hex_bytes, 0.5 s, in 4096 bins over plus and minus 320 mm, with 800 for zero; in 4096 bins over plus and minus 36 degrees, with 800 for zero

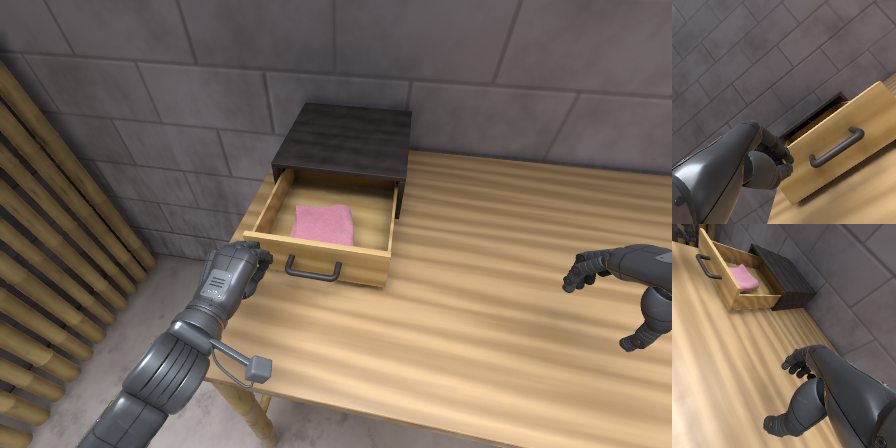R 342 393 212, 0 100 0, -29 0 96, 73, tips 15 3 124, 21 90 125, 4 91 125, -12 91 122, -27 91 109. L -131 455 338, 19 69 69, -19 72 -67, 0, tips 15 -44 124, 21 -54 126, 4 -50 125, -12 -51 122, -28 -53 109. Base. Head 11 43. Camera 556, -1 72 69, 100 1 0

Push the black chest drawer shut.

7FF7FE8008008008003E28008008008008008008008008008008008008008008007EC83788F88A776779FFC800800800800800800800800800800800800800800800800800800800800
